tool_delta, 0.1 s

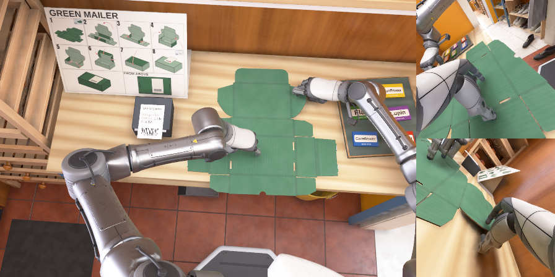R 314 1232 577, -25 93 27, -92 -32 24, 17, tips 16 28 122, 17 74 124, 7 47 80, -11 44 71. L 101 1229 374, 1 100 -5, -100 0 -1, 58, tips 10 1 134, 14 -101 136, 7 -47 79, -11 -44 70. Base. Camera 1246, 0 94 33, 100 1 0

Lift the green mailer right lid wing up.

R500500501500500500502t500499500i500501500m500500500r500500500 L501502514498501501502t500501500i502498500m500500499r500500500 B500500500
